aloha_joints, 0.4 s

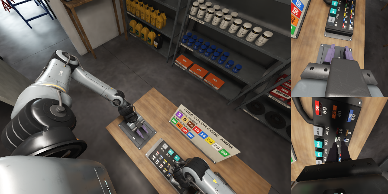R joints 73 18 -117 108 -63 -25 55, 304 -68 102, 1 0 -100, -84 -55 0, 14. L joints 27 73 -82 116 -18 4 30, 276 197 117, 13 -70 -70, -98 -19 0, 31. Torso joints 738. Base. Camera 196 55 893, 26 40 -88, 84 -55 0
[0.470, 1.277, -1.440, 2.020, -0.316, 0.064, 0.516, 0.33, 1.271, 0.311, -2.041, 1.880, -1.108, -0.443, 0.957, 0.15, 0.738, 0.000, 0.000, 0.000]

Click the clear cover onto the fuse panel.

[0.471, 1.278, -1.439, 2.020, -0.317, 0.063, 0.517, 0.33, 1.413, 0.585, -2.172, 1.913, -0.952, -0.343, 0.210, 0.36, 0.738, 0.000, 0.000, 0.000]
